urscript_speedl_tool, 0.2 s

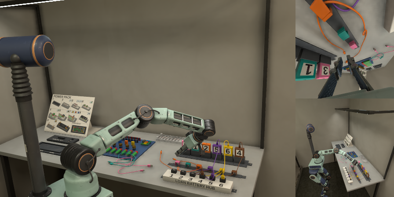R 140 733 1532, -48 70 53, -74 0 -67, 19. Base. Camera 1644, -2 26 97, 100 6 0

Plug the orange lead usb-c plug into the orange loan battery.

speedl(in_tool([0.006, 0.004, 0.111, 0.08, -0.32, 0.07]), a=5)
rq_move(220)
set_base([0.000, 0.000, 0.00])
